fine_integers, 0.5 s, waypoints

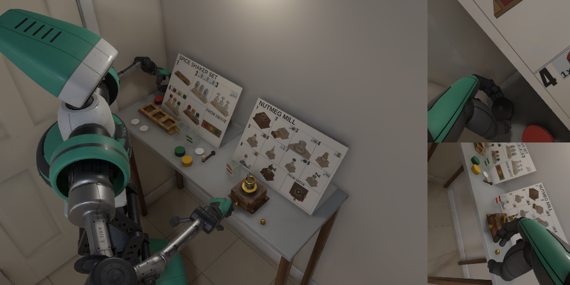R 355 -225 1034, 30 -2 -95, 32 94 8, 33, tips 15 23 124, 24 70 125, 6 71 125, -10 40 66, -22 39 59. L 311 729 929, -1 2 -100, -89 -46 0, 43, tips 15 -17 125, 24 -74 126, 7 -75 126, -10 -40 59, -21 -40 53. Base. Camera 164 -871 2051, 18 70 -70, 97 -26 -1
35529,-22520,103447,4833,27937,476,3295,1520,2266,12403,2415,7012,12501,608,7112,12525,-978,4029,6583,-2163,3896,5943,31056,72930,92891,-26745,16226,311,4278,1526,-1691,12459,2443,-7438,12550,659,-7500,12552,-957,-4008,5863,-2117,-3996,5321,0,0,0

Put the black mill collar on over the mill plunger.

35472,-22555,103462,4834,27928,483,3265,1532,2269,12404,2413,7017,12499,606,7106,12453,-981,4020,6584,-2099,3972,5860,24537,66593,98837,-26768,16288,271,2796,1727,-4093,11859,2285,-6248,12336,634,-6162,12143,-1051,-4156,5677,-2115,-4098,5155,-2,-8,-2
